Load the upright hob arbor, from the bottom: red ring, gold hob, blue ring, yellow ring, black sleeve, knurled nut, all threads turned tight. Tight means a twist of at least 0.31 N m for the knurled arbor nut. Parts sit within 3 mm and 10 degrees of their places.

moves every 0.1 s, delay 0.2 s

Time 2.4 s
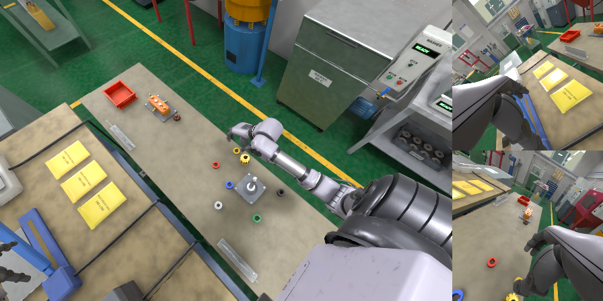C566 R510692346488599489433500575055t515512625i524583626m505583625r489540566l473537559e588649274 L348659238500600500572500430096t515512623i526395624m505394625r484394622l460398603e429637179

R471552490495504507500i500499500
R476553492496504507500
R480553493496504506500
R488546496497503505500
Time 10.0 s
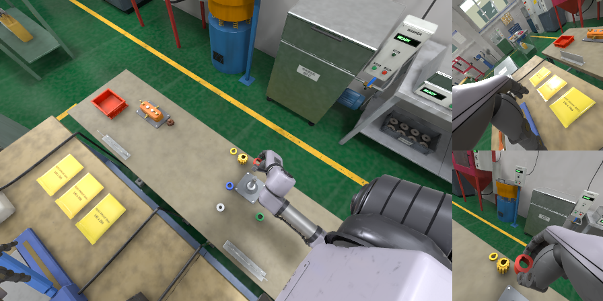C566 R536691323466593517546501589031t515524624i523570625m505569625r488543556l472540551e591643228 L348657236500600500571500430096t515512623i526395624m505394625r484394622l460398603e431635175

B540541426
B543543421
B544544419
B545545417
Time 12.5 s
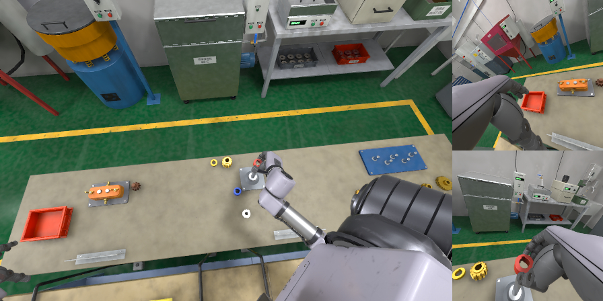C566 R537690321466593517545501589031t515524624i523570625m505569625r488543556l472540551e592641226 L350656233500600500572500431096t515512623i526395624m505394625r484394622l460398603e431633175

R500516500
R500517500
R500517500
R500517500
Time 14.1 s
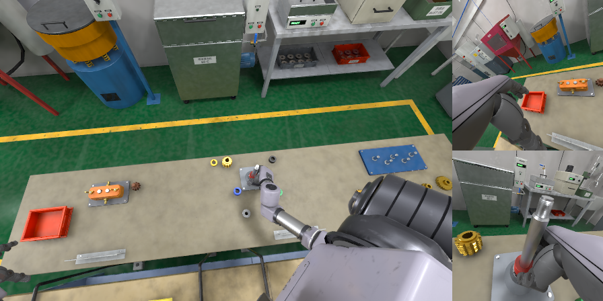C566 R537730320466593517545501589031t515524624i523570626m505568625r488543556l472540551e586646235 L350656233500600500572500431096t515512623i526395624m505394625r484394622l460398603e431633175

R500502500t502518496i499490498m500494499
Rt501506499i500497500m500498500
Rt500499500i500501500m500501500
hold
Ri500501500m500501500
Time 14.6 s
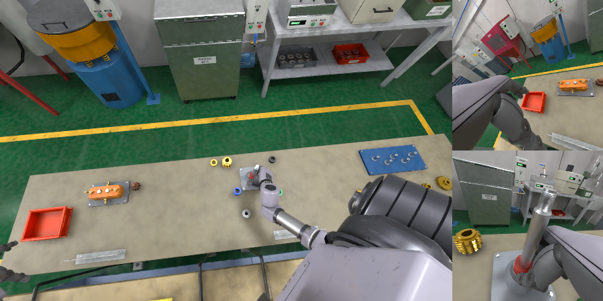C566 R537732320466593517545500589032t515523625i523571626m505569625r488543556l472540551e585646236 L350656233500600500572500431096t515512623i526395624m505394625r484394622l460398603e431633175

Rt500499500i500501500m500501500
Rt500497500i500503500m500503500
Rt500494500i501505500m500507500r500499503l500499502
Rt500496500m500506500r500499505l500499504
Rr500499505l500499505
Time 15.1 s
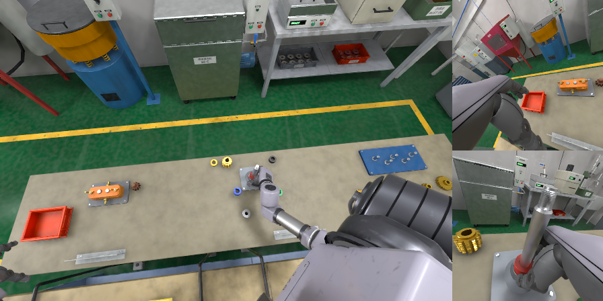C566 R537732320466593517545501589038t515520624i523574626m505572625r488543556l472540551e585646236 L350656233500600500572500431096t515512623i526395624m505394625r484394622l460398603e431633175

Rr500499505l500499505
Rr500499505l500499504
Rr500499504l500499503
Rl500499502
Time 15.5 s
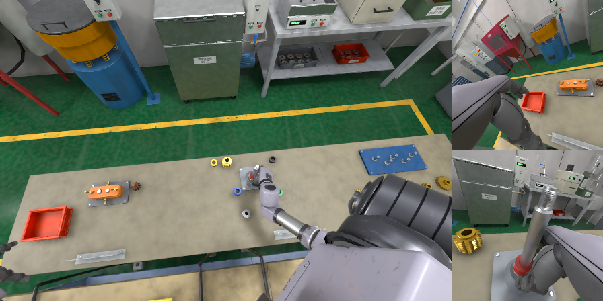C566 R537732320466593517545501589045t515516624i523577626m505577625r489541562l473538556e585646236 L350656233500600500572500431096t515512623i526395624m505394625r484394622l460398603e431633175

hold
R500498500t500499500i500501500m500502500r500500501l500500501
R500487500t500495500i500505500m500505500
R500474500t500492500i501508500m500508500
R500457500t500489500i501510500m500510500
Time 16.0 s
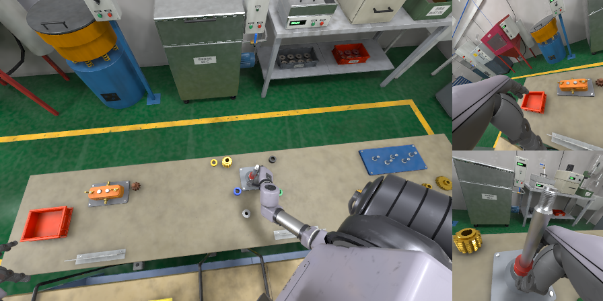C566 R537732320466593517545501589046t515516624i523577626m505577625r489540566l473537559e585646236 L350656233500600500572500431096t515512623i526395624m505394625r484394622l460398603e431633175

R500446500t500490500i501510500m500510500
R499437501500499500500
R495438503500497500500m500503500
R485450508500496500500
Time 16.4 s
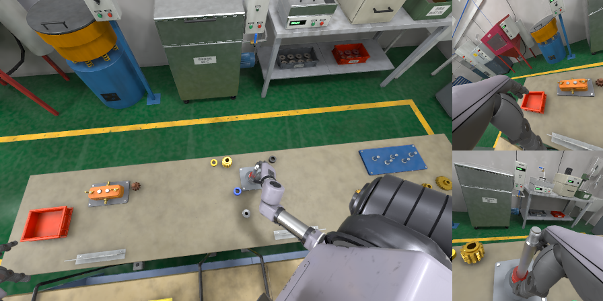C566 R537716320466593517545501589068t515505625i524588626m505588625r489540566l473538560e589643230 L350656233500600500572500431096t515512623i526395624m505394625r484394622l460398603e431633175

R474467513500495500500
R460489519501494500500
R451509523501493500500
R448526525500493500500
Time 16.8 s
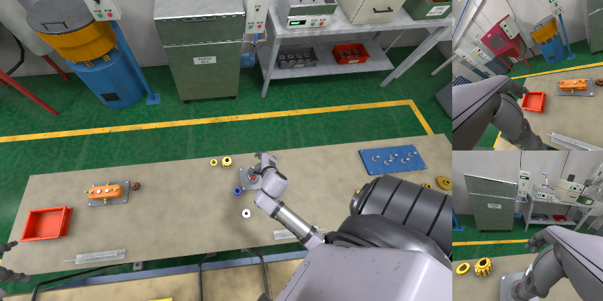C566 R531695323465593515541501591074t515502625i525591626m505591625r489540566l473538560e587643228 L350656233500600500572500431096t515512623i526395624m505394625r484394622l460398603e431633175

R452535524500494500500
R460544520500494500500
R469548514500494500500
R482544509500494500500
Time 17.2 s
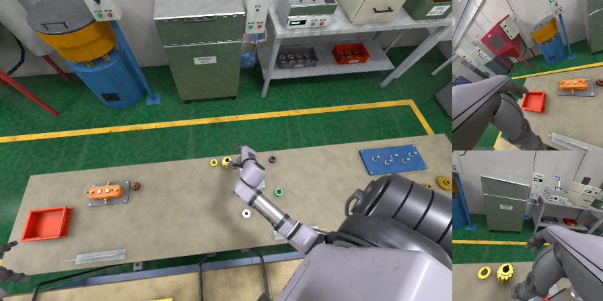C566 R511703333464593512532500595074t515502625i525591626m505591625r489540566l473538560e570650239 L350656233500600500572500431096t515512623i526395624m505394625r484394622l460398603e431633175

R492534504500496500500
R499520501
hold
hold
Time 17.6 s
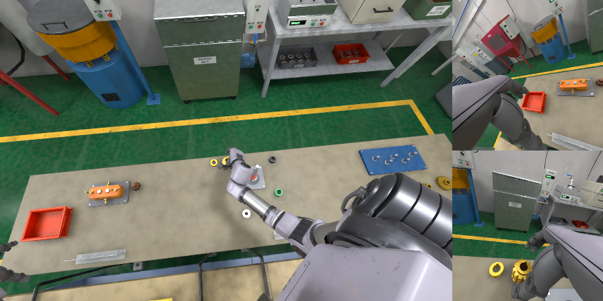C566 R502720337464593509524500597074t515502625i525591626m505591625r489540566l473538560e562651248 L350656233500600500572500431096t515512623i526395624m505394625r484394622l460398603e431633175

hold
R501503503
R501508507
R502514510
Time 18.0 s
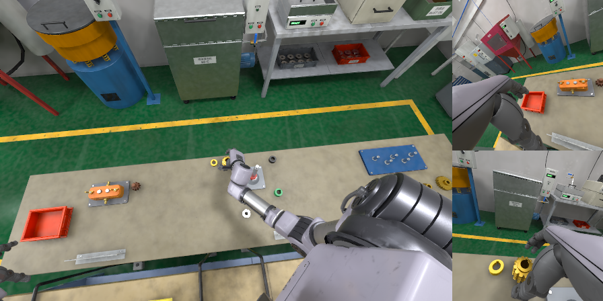C566 R502722337464593509524500597074t515502625i525591626m505591625r489540566l473538560e562651249 L350656233500600500572500431096t515512623i526395624m505394625r484394622l460398603e431633175

R503519510
R502521508
R501521506t500501500m500498500
R500516502t500505500i500497500m500495500
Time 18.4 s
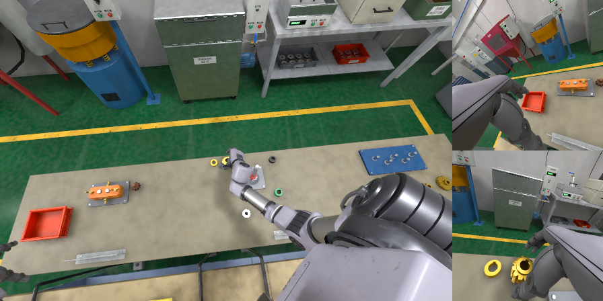C566 R503729341464593509524500597074t515502625i525591626m505591625r489540566l473538560e561652253 L350656233500600500572500431096t515512623i526395624m505394625r484394622l460398603e431633175

R501511500t500508500i499493500m500491500
Rt500510500i499490500m500490500
Rt500511500i499490500m500489500
Rt500510500i499490500m500489500
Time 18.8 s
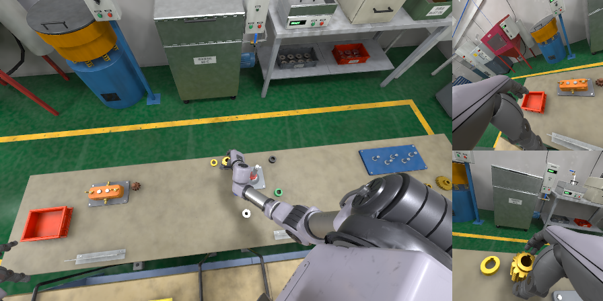C566 R503735342464593509524500597062t515508625i524587626m505585625r489540566l473538560e559651258 L350656233500600500572500431096t515512623i526395624m505394625r484394622l460398603e431633175

Rt500505500i499490499m500489500
Rt501505499i500497499m500497499
Rt502524495i499490498m500490496r500500498l500500498
R499499499t504542488i499483497m500484494r500500497
